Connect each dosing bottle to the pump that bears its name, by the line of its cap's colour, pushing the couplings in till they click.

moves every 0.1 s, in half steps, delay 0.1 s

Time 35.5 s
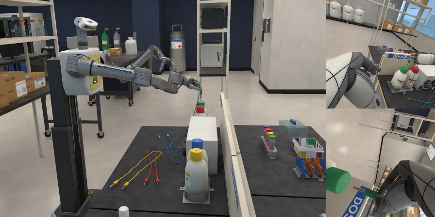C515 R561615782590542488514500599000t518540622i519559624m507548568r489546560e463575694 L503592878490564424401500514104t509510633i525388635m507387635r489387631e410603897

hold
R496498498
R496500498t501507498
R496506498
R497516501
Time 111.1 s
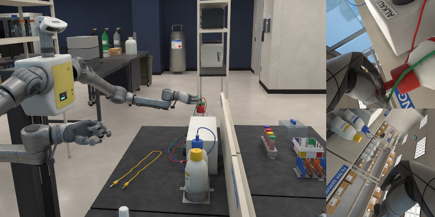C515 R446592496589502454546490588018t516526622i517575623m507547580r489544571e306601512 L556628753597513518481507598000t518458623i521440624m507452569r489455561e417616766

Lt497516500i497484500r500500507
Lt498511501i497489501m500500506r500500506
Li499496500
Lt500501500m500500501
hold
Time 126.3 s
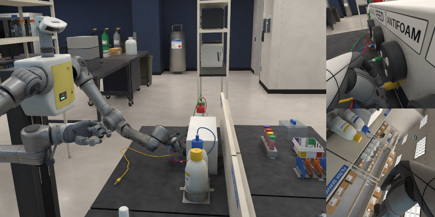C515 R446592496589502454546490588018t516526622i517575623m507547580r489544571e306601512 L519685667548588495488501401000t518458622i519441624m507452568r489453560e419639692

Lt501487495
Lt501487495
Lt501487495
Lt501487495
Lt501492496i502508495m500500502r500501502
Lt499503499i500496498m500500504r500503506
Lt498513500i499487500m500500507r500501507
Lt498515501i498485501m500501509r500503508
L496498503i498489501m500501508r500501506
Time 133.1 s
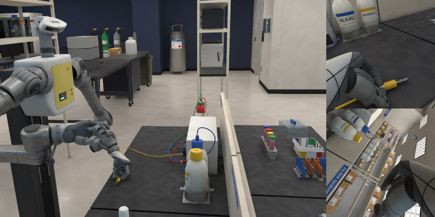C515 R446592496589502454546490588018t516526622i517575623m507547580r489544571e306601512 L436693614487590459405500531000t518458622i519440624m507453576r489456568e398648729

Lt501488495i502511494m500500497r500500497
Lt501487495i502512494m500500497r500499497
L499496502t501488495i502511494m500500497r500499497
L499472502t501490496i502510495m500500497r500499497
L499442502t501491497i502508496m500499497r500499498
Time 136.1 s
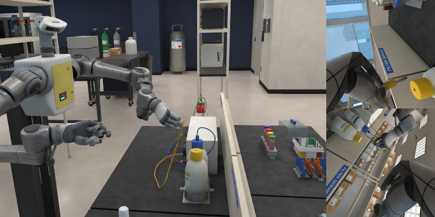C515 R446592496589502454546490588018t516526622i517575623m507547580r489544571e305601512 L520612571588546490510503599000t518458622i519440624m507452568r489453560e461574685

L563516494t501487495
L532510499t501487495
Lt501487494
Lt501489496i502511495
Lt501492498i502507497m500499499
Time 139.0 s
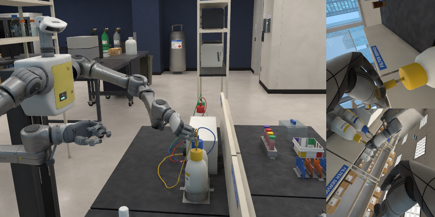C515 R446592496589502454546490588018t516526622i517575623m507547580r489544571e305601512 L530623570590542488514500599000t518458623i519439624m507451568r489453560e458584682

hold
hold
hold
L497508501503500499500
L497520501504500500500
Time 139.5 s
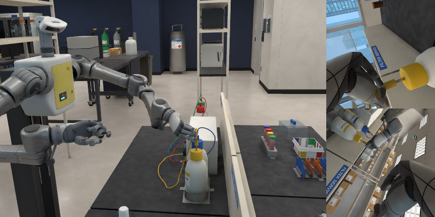C515 R446592496589502454546490588018t516526622i517575623m507547580r489544571e305601512 L530623570590542488514499599000t518458623i519439624m507451568r489453560e458584681

L497524501
L496524503t501492497i502508497
L498524504t501491496i502509496
L498528504t501490496i502511495
L498534504t501488495i502513494
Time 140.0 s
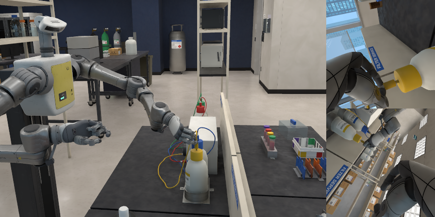C515 R445592496589502454546490588018t516526622i517575623m507547580r489544571e306601512 L530627570590542488514498599000t518458623i519438625m507451568r489453560e457586680

L498536504t502487494i503514493
Lt502485493i503515492
Lt502485493
L495510504t502485493
L495502504t502485493
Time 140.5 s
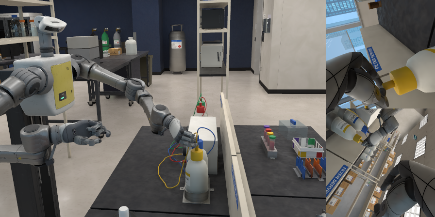C515 R445592496589502454546490588018t516526622i517575623m507547580r489544571e306601512 L530629570590542488514499599000t518459623i519438625m507451568r489453560e455589679

L497494505t502485493
L495488504t502485493
Lt502485493
Lt502487494i503514493m500500499
Lt502486493i503515492
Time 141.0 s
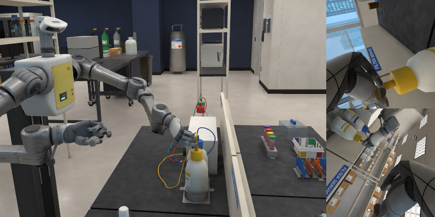C515 R446592496589502454546490588018t516526622i517575623m507547580r489544571e305601512 L530629570590543489514498599000t518458623i519439625m507451568r489453560e456588680

Lt502486493
Lt502486494
L496496503t501486494
Lt502486494
Lt502486494
Lt502486494
L496496503t502486494
Lt502486494
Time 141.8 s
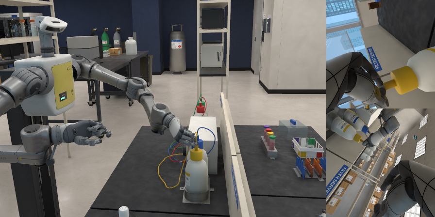C515 R446592496589502454546490588018t516526622i517575623m507547580r489544571e305601512 L530628570590543489514498599000t518458623i519440624m507451567r489453560e456588680

Lt502486494
Lt502486494
Lt502486494
Lt501490497i502509496m500501502r500501501
Lt498507506i499493505m500501506r500502505
Lt494528510i497473510m500502510r500503508
Lt494531509i497472508m500500508r500501506
Lt495526504i498476504m500500506r500501506
Lm500500504
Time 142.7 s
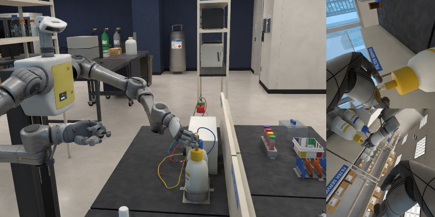C515 R446592496589502454546490588018t516526622i517575623m507547580r489544571e305601512 L530628570590543488514498599029t514480633i517417634m507453576r489456567e456588680

hold
L498498504i500499500r500500501
hold
hold
L486490504
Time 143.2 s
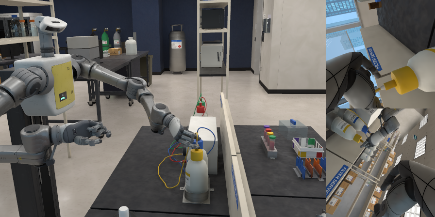C515 R446592496589502454546490588018t516526622i517575623m507547580r489544571e305601512 L530628570590543488514498599046t512492633i516406634m507453580r489456571e456588680

L467480507
L440470510
L417464514
L402460517t500499500
L393460516e512476527
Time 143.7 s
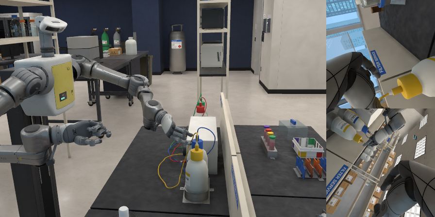C515 R446592496589502454546490588018t516526622i517575623m507547580r489544571e305601512 L516622572590543488514498599047t512492633i516406634m507453580r489456571e460584688

L390464517e510476519
L390466517
L388470516
L388472516
L396478516e500496488
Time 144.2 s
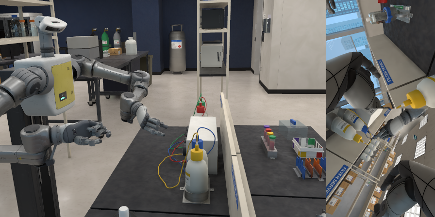C515 R446592496589502454546490588018t516526622i517575623m507547580r489544571e305601512 L488614576590543488514498599046t512492633i516406634m507453580r489456571e461581692

L410484514
L440492510
L472498505
hold
hold
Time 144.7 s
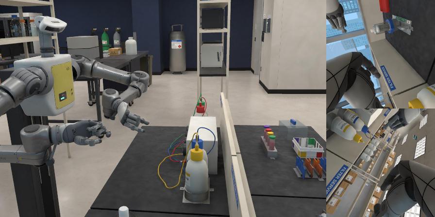C515 R446592496589502454546490588018t516526622i517575623m507547580r489544571e306601512 L472611578590543488514498599046t512492633i516406634m507453580r489456571e461581690

hold
hold
hold
L496498503
hold
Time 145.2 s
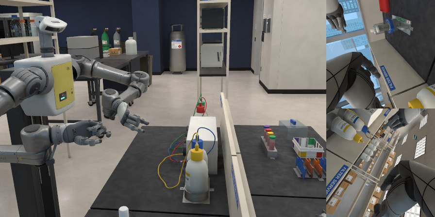C515 R446592496589502454546490588018t516526622i517575623m507547580r489544571e306601512 L472611578590543489514498599046t512492633i516406634m507453580r489456571e461581690

hold
hold
hold
hold
hold
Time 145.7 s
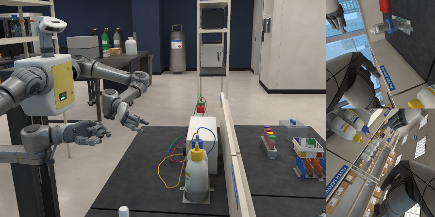C515 R446592496589502454546490588018t516526622i517575623m507547580r489544571e306601512 L472611578590543489514498599046t512492633i516406634m507453580r489456571e461581690

done
